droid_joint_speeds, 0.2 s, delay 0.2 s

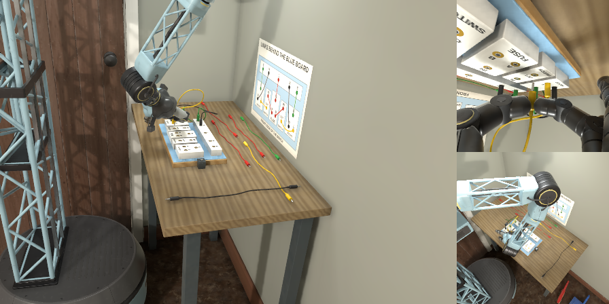R joints 30 90 -8 121 -68 -66 -125, 415 -31 89, 46 62 -64, -82 57 -3, 3, tips 0 -15 159, 30 98 175, 0 11 160, -30 108 170. Torso joints 898. Camera 265 -1342 616, 24 86 -44, 97 -23 8

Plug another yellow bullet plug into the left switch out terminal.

[-0.01, 0.00, 0.01, 0.00, 0.01, 0.00, 0.00, 1.00, 0.000, 0.000, 0.000, 0.000, 0.000, 0.000, 0.000, 0.000, 0.000, 0.000, 0.000, 0.000, -0.001]
